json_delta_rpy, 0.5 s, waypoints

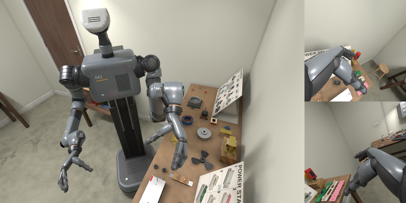R 464 -239 210, 77 50 -39, 61 -76 22, 96, tips 17 -13 122, 29 106 123, 6 107 125, -18 107 121. L 599 130 453, 33 -74 -58, -84 -51 17, 96, tips 17 13 122, 29 -106 123, 6 -107 125, -18 -107 121. Base. Camera 876 65 897, -77 14 -62, 24 97 -7

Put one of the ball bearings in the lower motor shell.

{"right": {"position": {"x": 0.1, "y": 0.3, "z": 0.3}, "index": {"index_x": 0.0, "index_y": -0.1, "index_z": 0.0}, "ring": {"ring_x": 0.0, "ring_y": -0.1, "ring_z": 0.0}}, "left": {"position": {"x": -0.4, "y": 0.0, "z": 0.2}}, "base": {"forward": 7.6, "left": 1.1, "turn_left": 17.3}}
